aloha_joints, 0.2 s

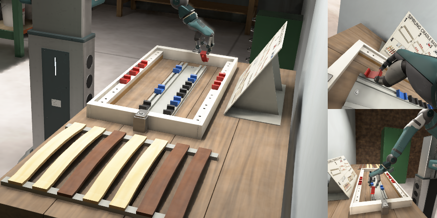R joints 96 50 101 -11 6, 14 -609 93, 5 -5 -100, -18 -98 4, 12, tips 15 28 124, 16 64 125, 7 45 63. Torso joints 716. Base. Camera -1874 -962 649, 88 24 -40, 29 -95 7
[1.676, 0.875, 1.770, -0.196, 0.098, 0.12, 0.015, 0.028, 0.124, 0.016, 0.064, 0.125, 0.007, 0.045, 0.063, 0.716, 0.000, 0.000, 0.000]

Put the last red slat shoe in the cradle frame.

[1.656, 0.874, 1.749, -0.139, -0.009, 0.00, 0.016, 0.036, 0.122, 0.017, 0.056, 0.122, 0.007, 0.045, 0.063, 0.716, 0.000, 0.000, 0.000]
